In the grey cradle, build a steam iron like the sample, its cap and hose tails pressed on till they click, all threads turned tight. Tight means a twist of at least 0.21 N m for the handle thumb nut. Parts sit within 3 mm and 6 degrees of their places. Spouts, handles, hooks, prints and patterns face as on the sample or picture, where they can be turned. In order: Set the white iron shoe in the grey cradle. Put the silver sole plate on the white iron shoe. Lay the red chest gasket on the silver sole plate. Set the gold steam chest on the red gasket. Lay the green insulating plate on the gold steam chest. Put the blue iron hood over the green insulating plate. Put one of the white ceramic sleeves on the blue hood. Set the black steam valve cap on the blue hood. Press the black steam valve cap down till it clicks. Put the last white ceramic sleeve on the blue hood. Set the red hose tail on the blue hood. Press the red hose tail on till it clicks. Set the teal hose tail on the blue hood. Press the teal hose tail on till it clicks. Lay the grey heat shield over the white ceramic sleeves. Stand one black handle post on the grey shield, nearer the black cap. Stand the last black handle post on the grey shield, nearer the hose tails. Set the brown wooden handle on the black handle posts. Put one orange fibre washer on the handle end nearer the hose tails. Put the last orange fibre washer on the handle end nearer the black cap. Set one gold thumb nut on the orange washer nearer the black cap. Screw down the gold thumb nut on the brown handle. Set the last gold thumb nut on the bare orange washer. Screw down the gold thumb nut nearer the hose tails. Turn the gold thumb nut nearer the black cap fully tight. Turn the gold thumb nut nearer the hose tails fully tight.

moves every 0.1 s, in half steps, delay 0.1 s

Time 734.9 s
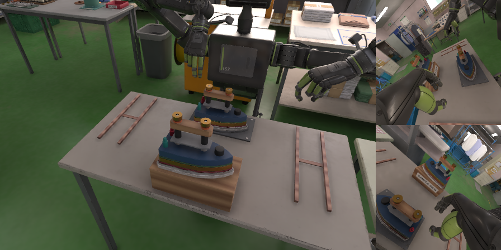C540 R507606460500600499474499403040t515519624i524574626m506575626r490540566l478539559e452560532 L591604408482598509598519499032t516477624i524430626m506430625r490460566l479461560e665598450

R459486517
R476492510
hold
R498498501
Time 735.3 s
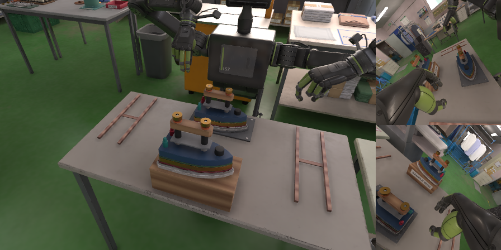C540 R498603464500600499474499403040t515519624i524574626m506575626r490540566l478539559e446566538 L591604408482598509598519499032t516477624i524430626m506430625r490460566l479461560e665598450

hold
hold
hold
hold
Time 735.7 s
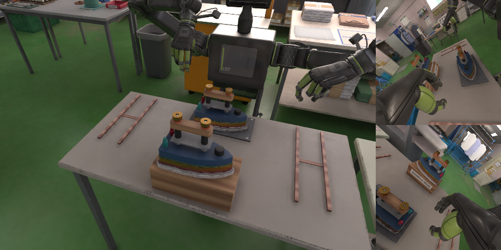C540 R497603464500600499474499403040t515519624i524574626m506575626r490540566l478539559e446566538 L592604408482598509598519499032t516477624i524430626m506430625r490460566l479461560e665598450

hold
hold
hold
hold
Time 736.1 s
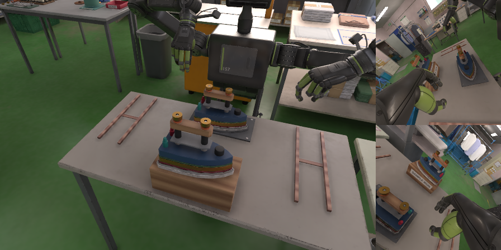C540 R497603464500600499474499403040t515519624i524574626m506575626r490540566l478539559e446566538 L591604408482598509598519499032t516477624i524430626m506430625r490460566l479461560e665598450

hold
hold
hold
hold
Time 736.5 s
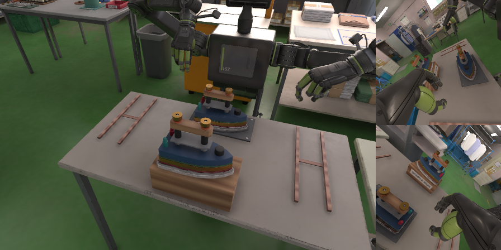C540 R497603464500600499474499403040t515519624i524574626m506575626r490540566l478539559e446566538 L591604408482598509598519499032t516477624i524430626m506430625r490460566l479461560e665598450

done
